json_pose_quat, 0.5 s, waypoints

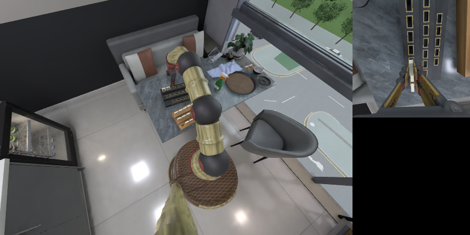R 787 -37 141, 0 0 -100, -100 -3 0, 11. Base. Camera 41 172 1017, 41 -14 -90, -31 -95 0
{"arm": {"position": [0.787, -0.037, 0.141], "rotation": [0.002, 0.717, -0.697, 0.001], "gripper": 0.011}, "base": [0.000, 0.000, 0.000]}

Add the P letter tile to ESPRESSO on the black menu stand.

{"arm": {"position": [0.786, -0.038, 0.114], "gripper": 0.008}}
